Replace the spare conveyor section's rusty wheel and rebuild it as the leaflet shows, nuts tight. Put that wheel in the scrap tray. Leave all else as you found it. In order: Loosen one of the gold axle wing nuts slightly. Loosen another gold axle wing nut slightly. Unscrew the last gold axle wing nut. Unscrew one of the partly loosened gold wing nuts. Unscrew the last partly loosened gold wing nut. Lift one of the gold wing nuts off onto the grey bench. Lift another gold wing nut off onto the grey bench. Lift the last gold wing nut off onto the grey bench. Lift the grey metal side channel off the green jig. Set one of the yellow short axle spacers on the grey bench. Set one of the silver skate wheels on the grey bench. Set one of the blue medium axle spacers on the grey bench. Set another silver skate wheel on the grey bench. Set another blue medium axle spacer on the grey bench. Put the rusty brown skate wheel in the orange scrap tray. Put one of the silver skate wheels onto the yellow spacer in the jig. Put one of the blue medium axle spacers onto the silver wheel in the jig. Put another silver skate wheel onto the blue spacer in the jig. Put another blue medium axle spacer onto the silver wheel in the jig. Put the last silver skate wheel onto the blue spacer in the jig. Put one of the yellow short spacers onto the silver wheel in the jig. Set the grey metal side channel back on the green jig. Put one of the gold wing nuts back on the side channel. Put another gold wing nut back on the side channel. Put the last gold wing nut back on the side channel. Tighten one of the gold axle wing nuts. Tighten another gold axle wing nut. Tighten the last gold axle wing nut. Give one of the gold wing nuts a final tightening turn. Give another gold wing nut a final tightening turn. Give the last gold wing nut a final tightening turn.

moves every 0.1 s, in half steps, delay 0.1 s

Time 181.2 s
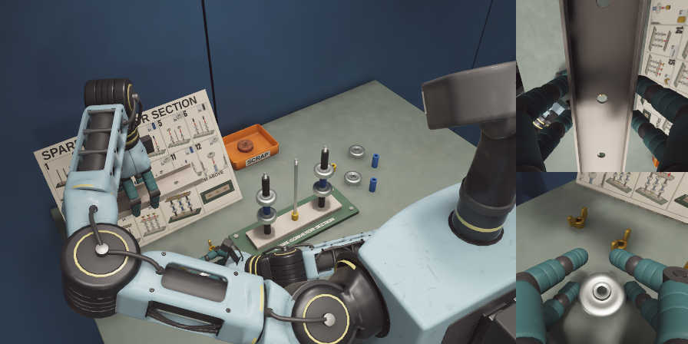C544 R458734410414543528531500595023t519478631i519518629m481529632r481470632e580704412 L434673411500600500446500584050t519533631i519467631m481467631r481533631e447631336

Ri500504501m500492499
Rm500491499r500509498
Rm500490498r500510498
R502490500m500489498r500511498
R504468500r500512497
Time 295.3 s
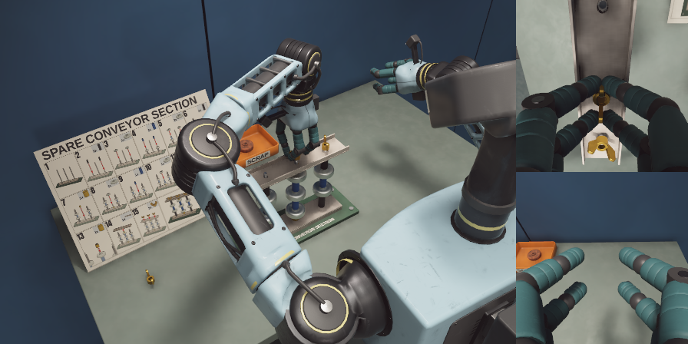C544 R566670505452544576585500553029t519477631i519523631m481524631r481477631e635700431 L512681451500600500447500585000t519507631i519492631m481491630r481506631e474628383

L498512498
L500510496
L500508496
hold
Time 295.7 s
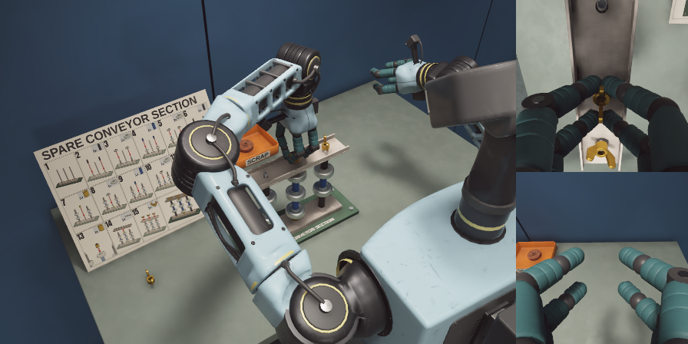C544 R566670505452544576585500553029t519477631i519523631m481524631r481477631e635700431 L512683451500600500447500585000t519507631i519492631m481491630r481506631e474629384

L498500496
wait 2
L498500496500544500500
L498500496500592500500
L498500496500626500500
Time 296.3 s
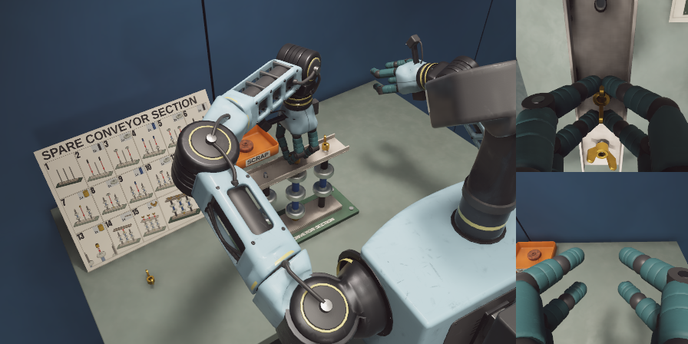C544 R566670505452544576585500553029t519477631i519523631m481524631r481477631e635700431 L512683451500600500453500588000t519507631i519492631m481492630r481507631e474629384

L498500496500634500500
L498500496500636500500
L498500496500636500500e500510504
L498500496502636500500
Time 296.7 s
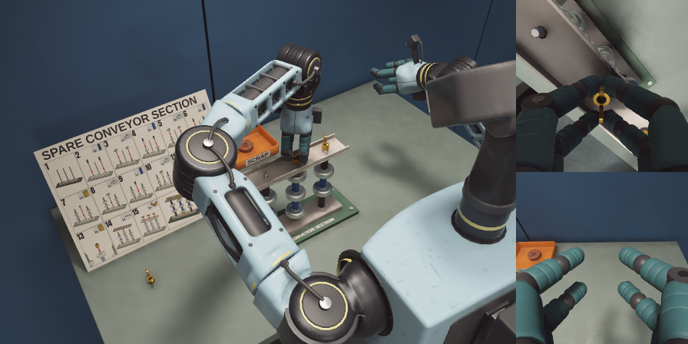C544 R566670505452544576585500553029t519477631i519523631m481524631r481477631e635700431 L512684451500600500529500596000t519507631i519492631m481492630r481507631e473632384

L498500498502636500500
L498500498500636498500
L498500498500628500500
L498500498500590500500
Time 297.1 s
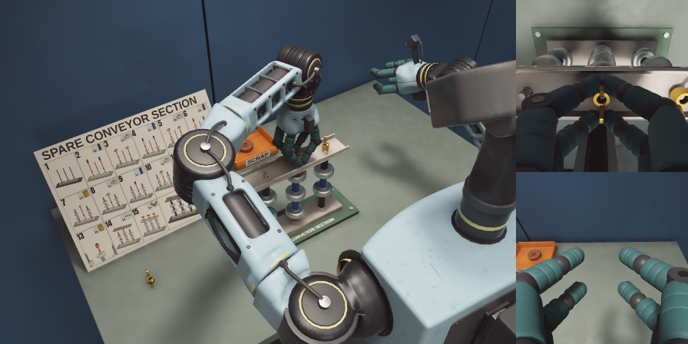C544 R566670505452544576585500553029t519477631i519523631m481524631r481477631e635700431 L512684451500600500585500553000t519507631i519492631m481492630r481507631e472634385

L498500498500546500500
hold
hold
hold
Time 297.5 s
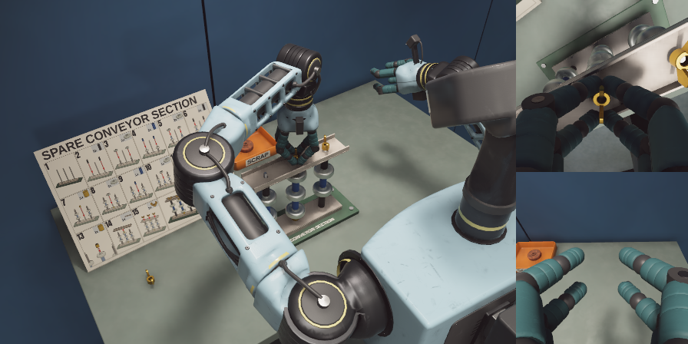C544 R566670505452544576585500553029t519477631i519523631m481524631r481477631e635700431 L512684451500600500600500505000t519507631i519492631m481492630r481507631e472635385

Lt500493497i500512494m500511495r500489495
Lt500498499i500504498m500504498r500496498
Lt500501500i500499500m500499500r500501500
Lt500503500i500497500m500497500r500503500
Lt500505500i500495500m500495500r500505500
Lt500507500i500493500m500492500r500508500
Lm500495500r500506500
Lt500503500i500495500r500505500
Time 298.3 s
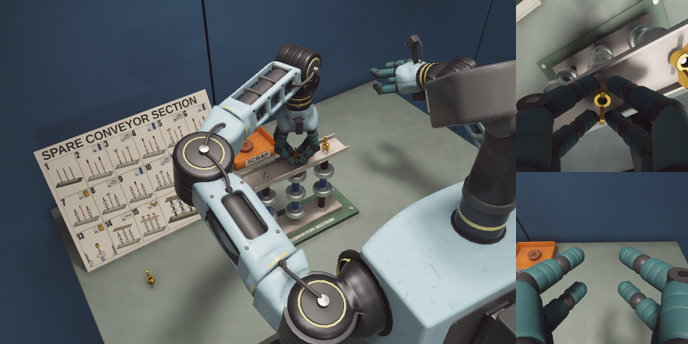C544 R566670505452544576585500553029t519477631i519523631m481524631r481477631e635700431 L511684451500600500600500505006t519511631i519489631m481488630r481511631e472635385

Li500496500
Li500498500
Li500500501r500500501
Li500501500r500499500
hold
Li500501500m500500501
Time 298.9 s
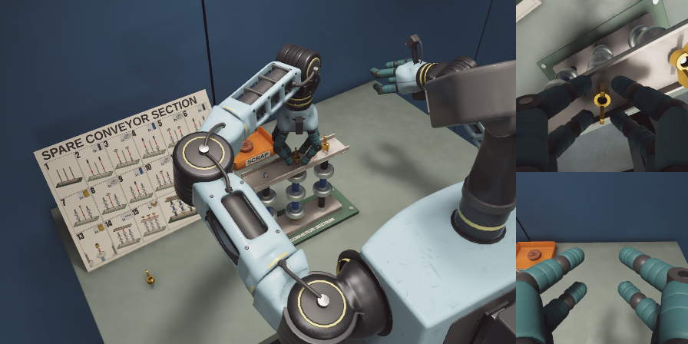C544 R566670505452544576585500553029t519477631i519523631m481524631r481477631e635700431 L512684451500600500600500505016t519516631i519484631m481484631r481516631e472635385

L498496496
L498478496
L498456496
L492446494
L483448487
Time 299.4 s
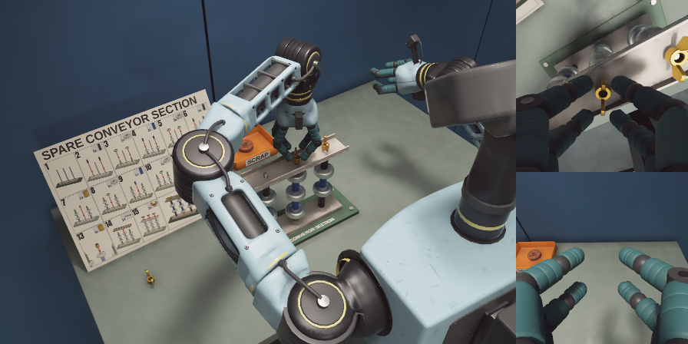C544 R566670505452544576585500553029t519477631i519523631m481524631r481477631e635700431 L511679451500600500600500505015t519516631i519484631m481484631r481515631e473634385

L459464476500496500500
L434482464500494500500
L408494455500490500500
L391498446500490500500
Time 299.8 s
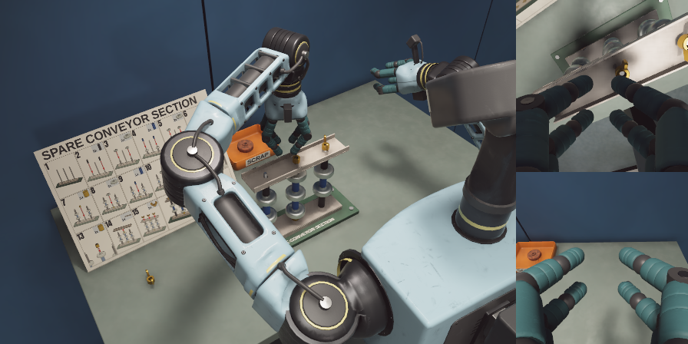C544 R566670505452544576585500553029t519477631i519523631m481524631r481477631e635700431 L504674447500600500600500508015t519516631i519484631m481484631r481515631e469631381

L383500441500488500500e436504426
L383500439498490500500
L383500439498488500500
L383500439498490500500
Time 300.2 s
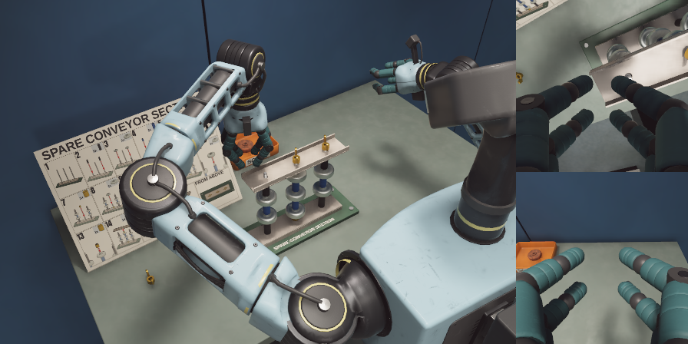C544 R566670505452544576585500553029t519477631i519523631m481524631r481477631e635700431 L483673437500600501599499514015t519516631i519484631m481484631r481515631e457632368

L383500441498488502500
L383500441498490502500
L383500441500488502500
L383500441500488500500
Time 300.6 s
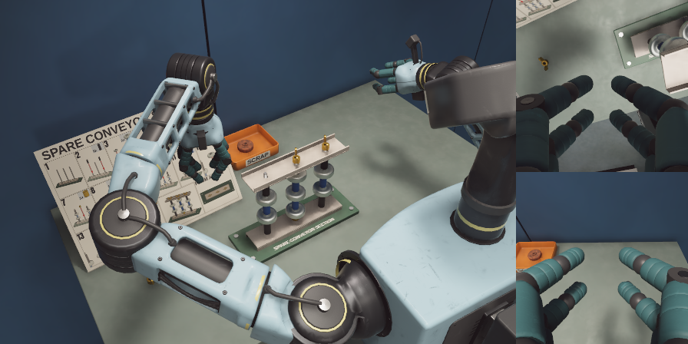C544 R566670505452544576585500553029t519477631i519523631m481524631r481477631e635700431 L463674427500600500598500521015t519516631i519484631m481484631r481515631e450635355

L385500441500488500500
L387504441498488502500e487510449
L399520448498488502500e491510455
L412542455498486502500
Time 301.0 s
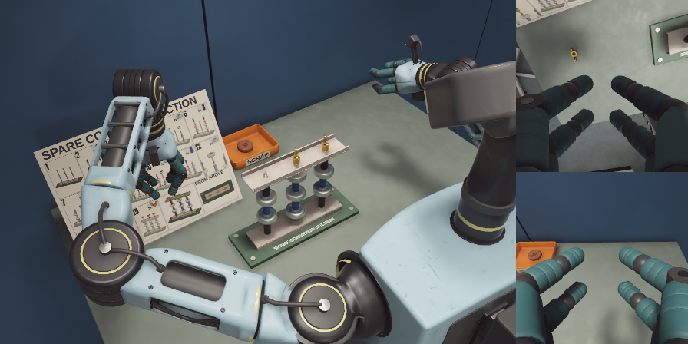C544 R566670505452544576585500553029t519477631i519523631m481524631r481477631e635700431 L445674418501600501596499527015t519516631i519484631m481484631r481515631e446638343

L436572466500486502500
L457594478500484502500
L477614487500484502500
L486622491500482500500
